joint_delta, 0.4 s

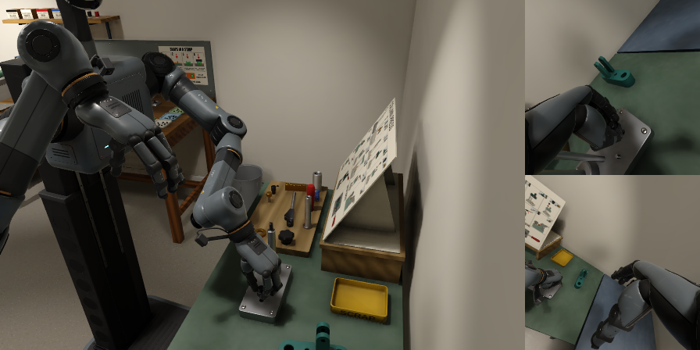R joints 29 61 16 133 69 -115 40, 466 -317 450, 0 0 -100, 100 0 0, 96, tips 17 -13 122, 29 106 123, 6 107 125, -18 107 121. L joints 55 12 -76 78 20 -66 72, 575 -138 63, 1 1 -100, -97 25 0, 13, tips 17 -30 123, 25 -60 124, 6 -61 124, -13 -42 57. Torso joints 708. Base. Camera 866 -736 742, -36 80 -48, 92 39 -4

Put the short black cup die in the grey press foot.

R500500501500500500500500t500500500 L490499496490497518498487t501489497i500506498m500506498r500501500 B500500500
